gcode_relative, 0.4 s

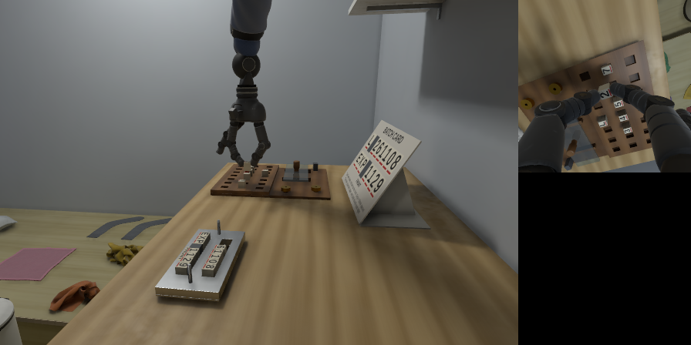R 622 -638 896, 1 0 -100, 36 93 0, 63, tips 0 -18 177, 15 17 178, -15 118 160. Base. Camera -299 -848 1122, 94 18 -27, 19 -98 -1

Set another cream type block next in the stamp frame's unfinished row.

G91 G1 X-90.2 Y-8.9 Z0.9 A0.1 B0.5 C-0.3 S48.1
